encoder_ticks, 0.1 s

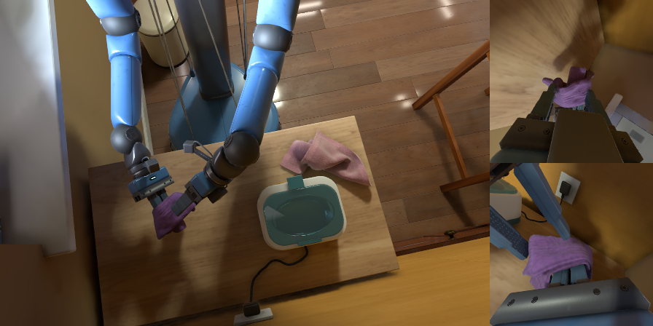R joints 6 -10 102 51 -28 91, 578 -183 280, 92 28 -26, 38 -74 55, 8. L joints -25 16 92 32 -69 53, 555 -132 304, 31 -70 -65, 34 -55 76, 58. Torso joints 833. Base. Camera 678 -6 1151, -23 4 -97, 20 98 0
2114,1936,3208,2630,1725,3086,8,1759,2227,3090,2413,1265,2654,58,833,0,0,2048

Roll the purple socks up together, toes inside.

2115,1938,3206,2631,1725,3087,0,1783,2274,3055,2429,1183,2638,90,833,0,0,2048
